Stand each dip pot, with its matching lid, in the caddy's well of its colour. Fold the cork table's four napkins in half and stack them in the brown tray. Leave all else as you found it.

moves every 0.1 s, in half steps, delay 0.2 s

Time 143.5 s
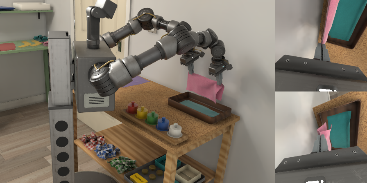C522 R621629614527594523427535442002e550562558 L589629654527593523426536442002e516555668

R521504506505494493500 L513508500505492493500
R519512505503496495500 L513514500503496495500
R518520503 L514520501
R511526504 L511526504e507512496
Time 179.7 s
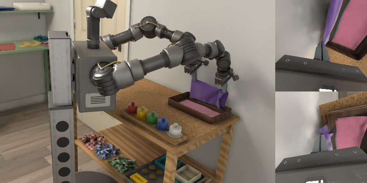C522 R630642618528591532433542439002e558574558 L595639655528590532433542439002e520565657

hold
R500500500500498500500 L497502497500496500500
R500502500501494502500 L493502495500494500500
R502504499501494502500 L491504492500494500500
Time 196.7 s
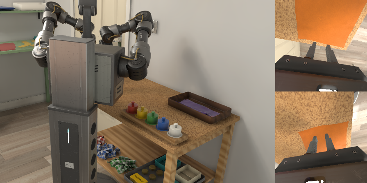C522 R456654676500600500424500435033e512559672 L423654717500600500424500435041e369557704

R496552501 L493552498500498500500
R497544500 L496544498
R497538500 L496538498
R498538501 L497536500e508520509
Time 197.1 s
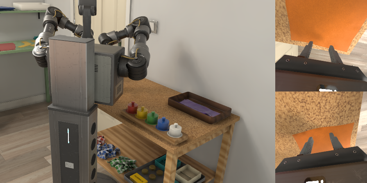C522 R454666676500600500425500434055e509567676 L421666717500600500425500434055e368565708

R500536500 L500536500
R500532500 L502532499
R500524500 L502524499
R499512498 L500512500
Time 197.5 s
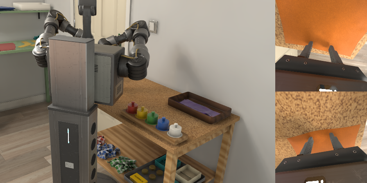C522 R454674676500600500425500434055e508574679 L421674716500600500425500434055e370569710

hold
L497506500500500500500
hold
hold
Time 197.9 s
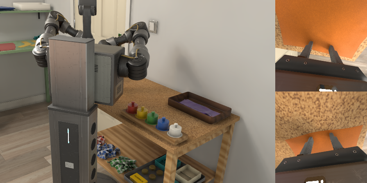C522 R454675676500600500425500434055e507576680 L421675716500600500425500434055e370571711

R500506500500500500497 L500506500500500500497
L500504500
hold
R500504500500500500497 L500504500499500498497
hold
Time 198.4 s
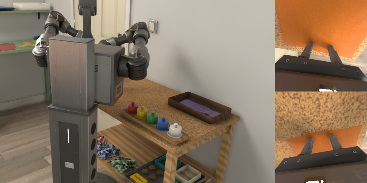C522 R454675676500600500425500434052e508576680 L421675716500600501425500434052e370571711

R502504499500500500497 L500504500500500500497
hold
R502504499499500498497 L500504500500500500497
hold
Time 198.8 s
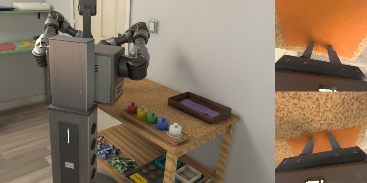C522 R454675676500600500425500434047e508576680 L421675716500600500425500434047e370571711

R501504502500500500497 L498504501499500498497
hold
R503504500500500500497 L501504502500500500497
hold
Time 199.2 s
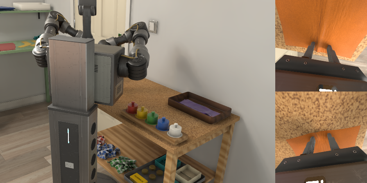C522 R454675676500600500425500434042e507576680 L421675716500600500425500434042e370571711

R501504502500500500497 L501504502500500500497
hold
R500504500500500500497 L500504500500500500497
hold
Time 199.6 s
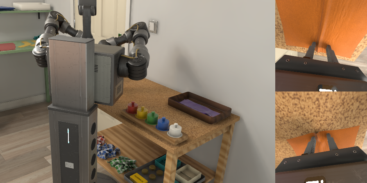C522 R454675676500600500425500434037e508576680 L421675716500600500425500434036e370571711

R500504500500500500497 L500504500500500500497
hold
R503504500500500500497 L500504500500500500497
hold
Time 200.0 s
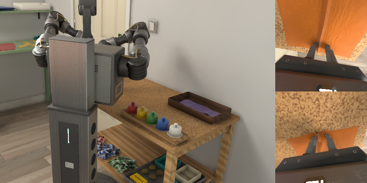C522 R454675676500600500425500434032e508576680 L421675716500600501425500434031e370571711

R503504500499500498497 L501504502499500498497
hold
R500504500500500500497 L498504501500500500497
hold
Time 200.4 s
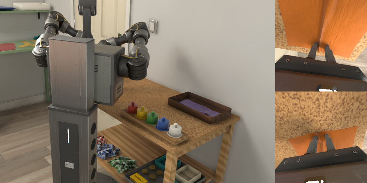C522 R454675676500600500425500434026e508576680 L421675716500600500425500434026e370571711

R501504502500500500497 L500504500500500500497
hold
R500504500500500500497 L498504501500500500497
hold
